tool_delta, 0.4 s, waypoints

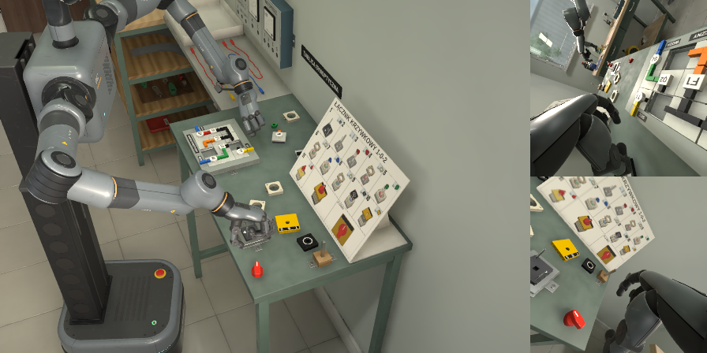R -33 1149 1012, 18 93 -31, 96 -10 25, 39, tips 17 8 116, 27 84 117, 6 44 75, -13 40 67. L -36 1226 1583, 41 91 -6, -7 9 99, 20, tips 17 -21 108, 26 -71 109, 6 -44 75, -13 -41 67. Camera 1292, 0 67 74, 100 1 0

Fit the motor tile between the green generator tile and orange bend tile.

R500500500500500500499t500500500i500500500m500500499r500500500 L459516522480495454499t500500500i500500500m500500500r500500500
